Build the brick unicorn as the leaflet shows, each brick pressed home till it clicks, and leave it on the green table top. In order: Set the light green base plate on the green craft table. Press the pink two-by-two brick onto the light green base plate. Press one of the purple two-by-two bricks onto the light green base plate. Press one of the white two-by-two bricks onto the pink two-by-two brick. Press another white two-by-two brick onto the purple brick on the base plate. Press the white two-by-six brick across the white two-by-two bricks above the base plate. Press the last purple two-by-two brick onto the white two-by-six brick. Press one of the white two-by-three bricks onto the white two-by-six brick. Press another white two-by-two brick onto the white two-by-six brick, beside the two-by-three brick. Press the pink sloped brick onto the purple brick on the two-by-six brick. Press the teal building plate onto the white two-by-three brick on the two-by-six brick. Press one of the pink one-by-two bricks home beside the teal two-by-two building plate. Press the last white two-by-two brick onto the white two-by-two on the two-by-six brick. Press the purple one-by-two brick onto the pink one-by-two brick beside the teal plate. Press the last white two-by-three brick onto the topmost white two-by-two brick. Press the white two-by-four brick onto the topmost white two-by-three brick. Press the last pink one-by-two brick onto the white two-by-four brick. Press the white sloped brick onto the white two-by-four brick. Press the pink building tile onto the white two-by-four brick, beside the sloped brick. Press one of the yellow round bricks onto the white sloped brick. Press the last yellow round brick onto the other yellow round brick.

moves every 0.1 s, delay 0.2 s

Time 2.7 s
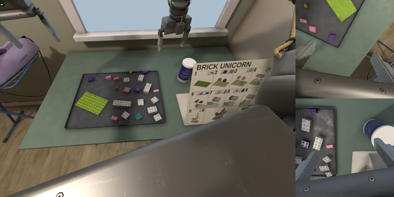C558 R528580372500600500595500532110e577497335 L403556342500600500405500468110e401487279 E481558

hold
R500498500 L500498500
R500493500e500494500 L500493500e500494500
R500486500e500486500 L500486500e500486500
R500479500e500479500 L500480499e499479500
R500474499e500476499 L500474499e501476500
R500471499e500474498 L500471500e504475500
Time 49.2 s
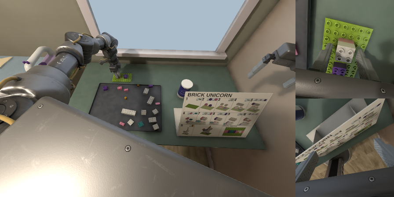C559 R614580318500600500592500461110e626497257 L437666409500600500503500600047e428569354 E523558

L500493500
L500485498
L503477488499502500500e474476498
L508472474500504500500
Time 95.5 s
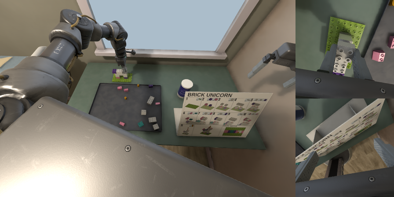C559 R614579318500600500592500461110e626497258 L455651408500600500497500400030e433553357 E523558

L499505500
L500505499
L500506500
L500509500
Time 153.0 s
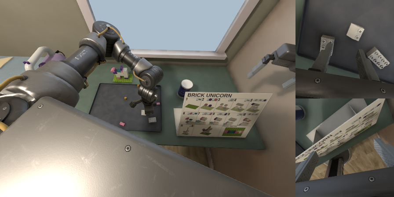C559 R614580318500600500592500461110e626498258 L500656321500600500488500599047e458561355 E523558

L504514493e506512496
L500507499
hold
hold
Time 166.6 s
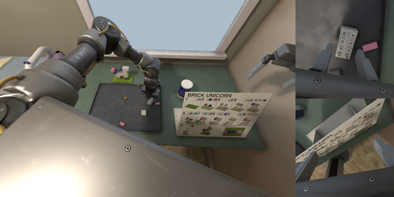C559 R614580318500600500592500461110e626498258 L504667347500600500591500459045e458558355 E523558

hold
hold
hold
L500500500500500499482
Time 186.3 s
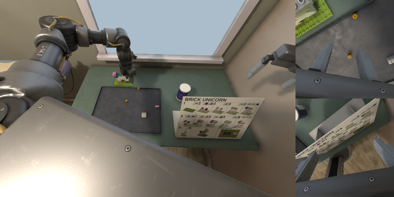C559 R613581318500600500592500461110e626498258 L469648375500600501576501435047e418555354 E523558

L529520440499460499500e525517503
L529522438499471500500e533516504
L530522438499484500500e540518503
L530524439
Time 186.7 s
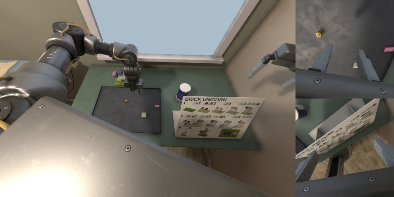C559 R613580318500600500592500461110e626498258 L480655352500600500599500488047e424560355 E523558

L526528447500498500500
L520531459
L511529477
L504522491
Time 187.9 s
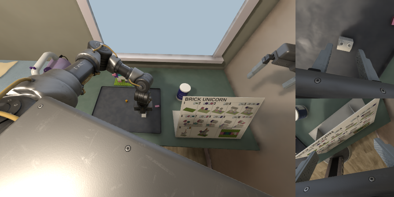C559 R613580318500600500592500461110e626498258 L493673326500600500600500498047e445578353 E523558

L500519500
L500517500
L501512500
L500506500
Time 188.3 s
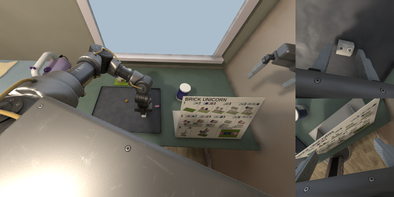C559 R613580318500600500592500461110e626498258 L493679326500600500600500497047e445581352 E523558

hold
L500500500
hold
hold
L500500500500500500480
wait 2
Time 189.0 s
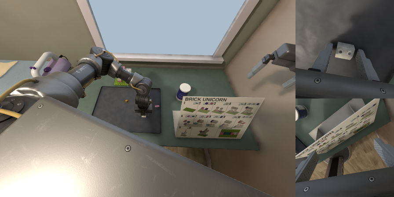C559 R613580318500600500592500461110e626498258 L493681326500600500600500497047e445583351 E523558

hold
L500500500500500500494
hold
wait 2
L500493500
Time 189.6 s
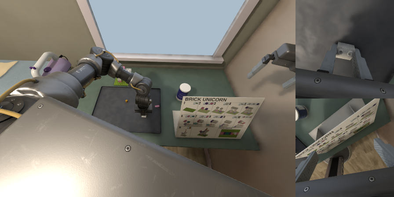C559 R613580318500600500592500461110e626498258 L493681326500600500600500497030e445583351 E523558

L499485501500499500500
L497471506500496500500
L494462514500491500500e489470510
L487459531500481500500e477465510
L480464546499472500500e466467507
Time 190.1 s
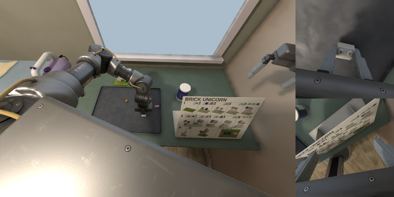C559 R613580318500600500592500461110e626498258 L492676327500600500600500499030e444580352 E523558

L475469557499467500500e460470504
L474472560500466500500
L474473561500465500500
L474473560500465500500
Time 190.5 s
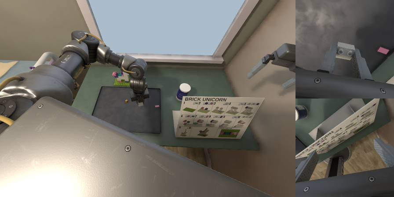C559 R613580318500600500592500461110e626498258 L486662342500600500595500531030e433567355 E523558

L474473560500465501500e482477499
L474473560501465501500e488472499
L474473560501465500500e495472502
L475473560501465500500e501474502
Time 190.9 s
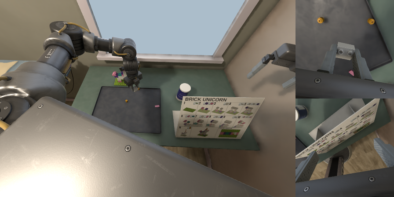C559 R613580318500600500592500461110e626498258 L476651366500600499571500571030e422558355 E523558

L475473560500466500500e508480502
L476475558500468501500e518481504
L478483551501475501500e521487504
L483492542501484500500
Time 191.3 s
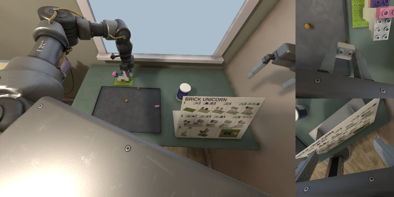C559 R614580318500600500592500461110e626498258 L466641389501600500531500595030e422548355 E523558

L489504525501492500500
L496511511
L499511502
hold
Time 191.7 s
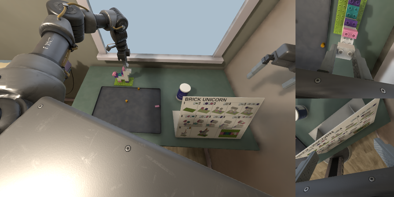C559 R613580318500600500592500461110e626498258 L459637406501600500506500600030e430546356 E523558

hold
hold
L500501499500501500500
L501504499
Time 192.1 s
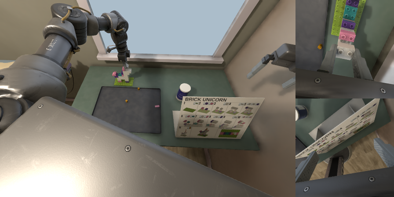C559 R613580318500600500592500461110e626498258 L459640406500600500506500600030e431548357 E523558

L500509499500501500500
L500513500
L498514500
L498512500
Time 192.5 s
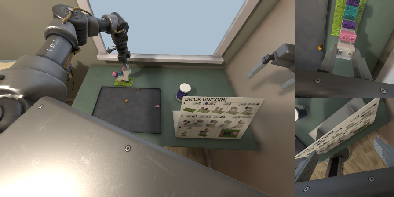C559 R613580318500600500592500461110e626498258 L459642406500600500507500600030e431549357 E523558

L498508500
L499505500
L501502500
hold
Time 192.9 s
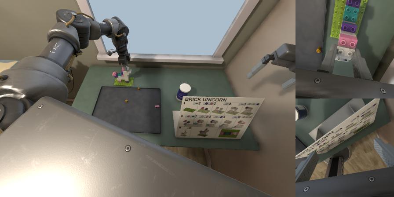C559 R613580318500600500592500461110e626498258 L458646406500600500507500600030e431552356 E523558

L500500501
L498500501
L498500500
L499500498
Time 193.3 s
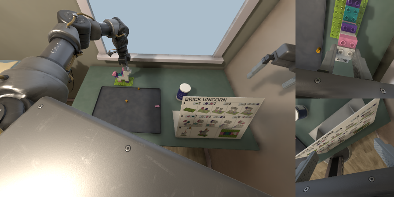C559 R613580318500600500592500461110e626498258 L458647407500600500507500600030e432553357 E523558

L501500498
L502500499
L501500500
L499500501
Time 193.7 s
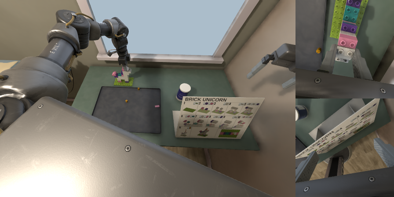C559 R613580318500600500592500461110e626498258 L458647406500600500507500600030e431553356 E523558

L498503501
L499506501
L500508500
L500510500
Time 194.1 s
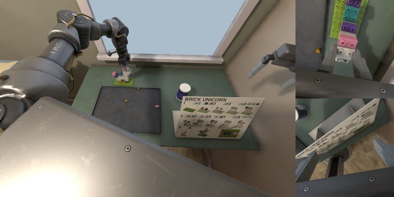C559 R613580318500600500592500461110e626498258 L458647406501600500507500600030e431553357 E523558

hold
hold
L500504500
L500501500
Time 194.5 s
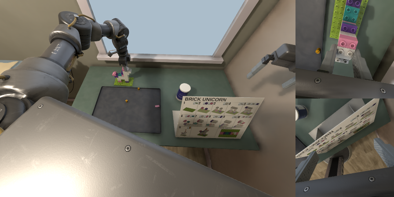C559 R613580318500600501592500461110e626498258 L458648407500600501507499600030e432554357 E523558

L500500500
hold
hold
hold
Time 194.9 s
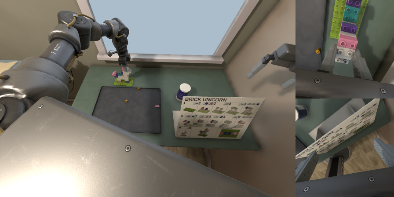C559 R613580318500600500592500461110e626498258 L458647406500600500507500600030e432553356 E523558

L500500500500500500513
hold
hold
hold
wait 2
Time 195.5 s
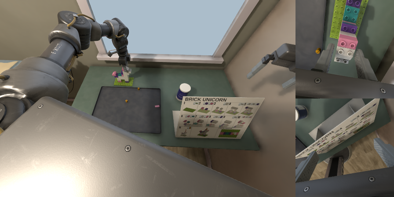C559 R613580318500600500592500461110e626498258 L458648406500600500507500600043e432553357 E523558

L500496499
L500489499
L504482495500503500500
L512479487500506500500
L524488475500514500500
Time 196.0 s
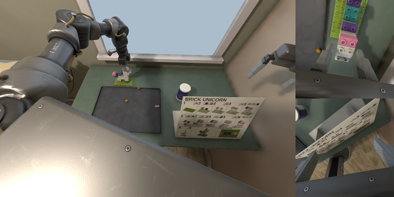C559 R613580318500600500592500461110e626498258 L459645406500600500507500600043e431552356 E523558

L536504463500523500500
L544518453499531501500e510502502
L549525449499534500500e518505503
L550526449500534500500
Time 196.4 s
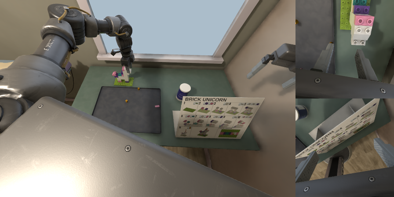C559 R614580318500600500592500461110e626498258 L469643396500600501529499596043e429548356 E523558

L550527448500535500500
L550525449500535500500
L549525449499534500500
L549526449499534500500
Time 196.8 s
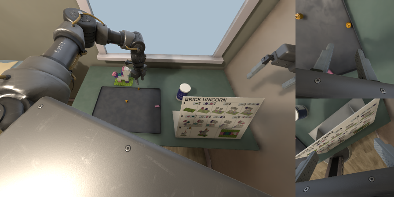C559 R613580318500600500592500461110e626498258 L488653376500600501569500572043e437552357 E523558

L550526449499534500500e551516494
L548526451500532499500e551516491
L542526456500526499500
L531524468500518499500
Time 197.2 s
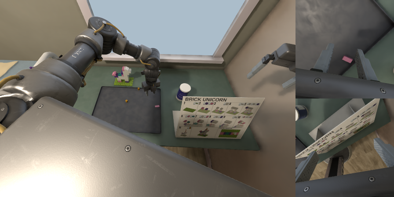C559 R613580318500600500592500461110e626497258 L507662356500600500594500534043e455557356 E523558

L517523482500509500500
L506516494
hold
hold
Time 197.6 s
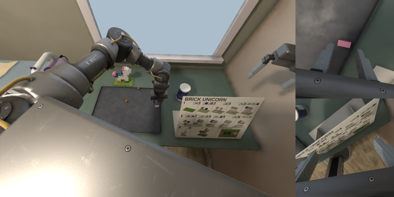C559 R613580318500600500592500461110e626498258 L517672345500600500599500513043e469565352 E523558

hold
hold
L500500500500500500460
L499500500500500500460
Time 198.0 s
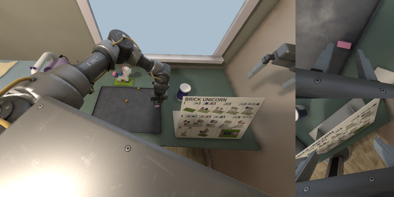C559 R613580318500600500592500461110e626498258 L518673345500600500599500513043e470566351 E523558

L499500500500500500460
L500500500500500500470
hold
L500500500
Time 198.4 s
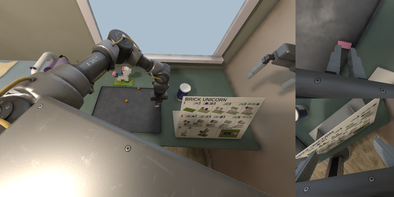C559 R613580318500600500592500461110e626498258 L518673345500600500599500513008e470566351 E523558

L500501500
L499506499
L500511497
L500517497
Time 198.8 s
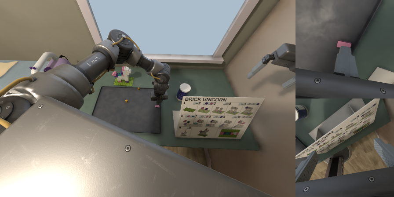C559 R613580318500600500592500461110e626498258 L518673345500600500599500513000e470567351 E523558

L500519497
L499516499
L499510499
L497504502
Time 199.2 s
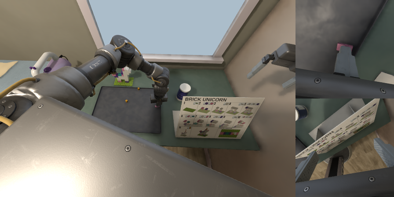C559 R613580318500600500592500461110e626498258 L518680344500600500599500513000e471571350 E523558

L494502502
L491501502
L489501502
L489501503
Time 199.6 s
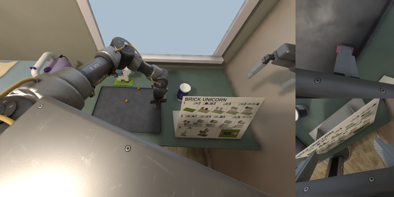C559 R613580318500600500592500461110e626498258 L516681344500600500599500513000e470573350 E523558

L489501504
L490501503
L491500503
L494493502
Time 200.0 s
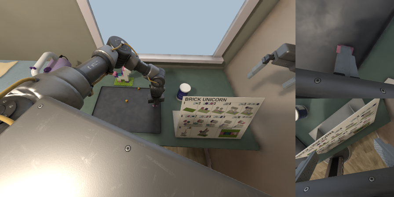C559 R613580318500600500592500461110e626498258 L513681345500600500599500513000e467572351 E523558

L497484501e497486504
L500478500e497480505
L500479500
L500486500
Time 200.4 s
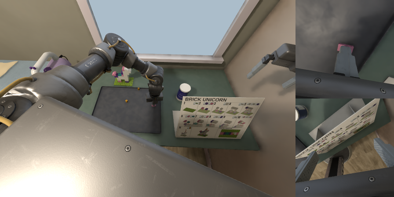C559 R613580318500600500592500461110e626498257 L511678346500600500599500513000e464570352 E523558

hold
hold
hold
hold
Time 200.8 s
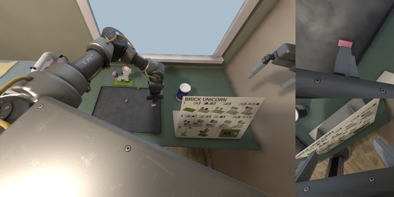C559 R613580318500600500592500461110e626498258 L511673346500600500599500513000e463565353 E523558

L500500499500500500540
L500500499500500500540
L500500500500500500540
L500500500500500500540
L500500500500500500535
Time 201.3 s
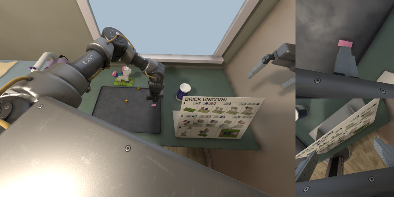C559 R613580318500600500592500461110e626498258 L511673346500600500599500513001e464565353 E523558

hold
hold
hold
hold
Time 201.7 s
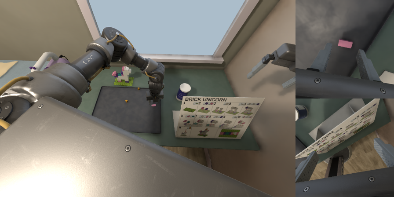C559 R613580318500600500592500461110e626498258 L511673346500600500599500513050e464565353 E523558

hold
L500504499
L501508497500500500497
L501517497
L501522497
L500521498
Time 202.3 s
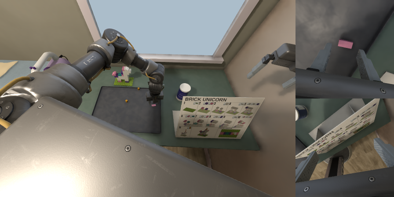C559 R613580318500600500592500461110e626498258 L511675345500600500599500513050e464566353 E523558

L500514500
L500507500
hold
hold
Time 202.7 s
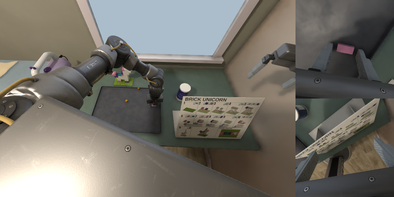C559 R613580318500600500592500461110e626498258 L511682345500600500599500513047e465572351 E523558

L500500500
hold
L500500500500500500480
hold
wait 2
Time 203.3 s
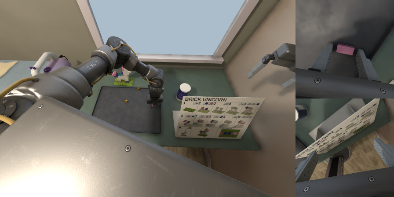C559 R613580318500600500592500461110e626498258 L511683345500600500599500513047e465573351 E523558

L500500500500500500493
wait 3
L500493500
L499484501500499500500
L495469506500495500500
